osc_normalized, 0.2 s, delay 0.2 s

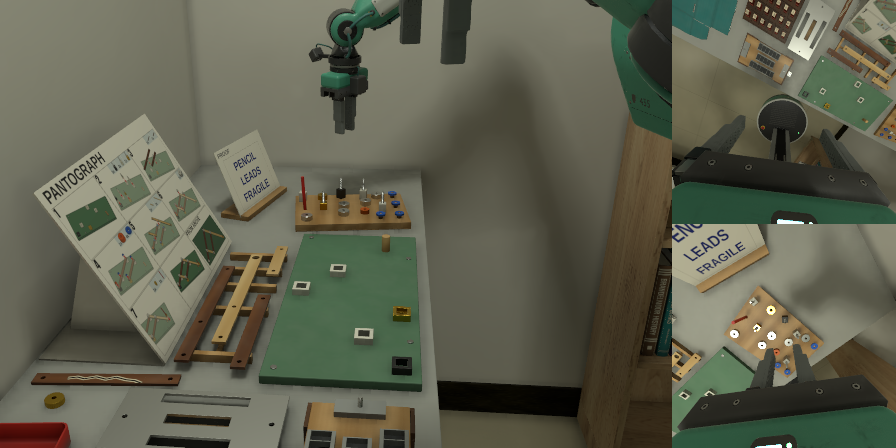R 397 -700 968, 0 -1 -100, -75 -66 1, 27. L 493 70 1264, 0 0 -100, 0 -100 0, 110. Base. Camera 723 698 1361, -20 -90 -40, -98 21 0

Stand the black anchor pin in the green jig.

[0.000, -0.013, -0.109, 0.004, -0.005, -0.006, 0.51, 0.001, 0.001, 0.002, 0.000, 0.000, 0.000, -1.00, 0.000, 0.000, 0.000]
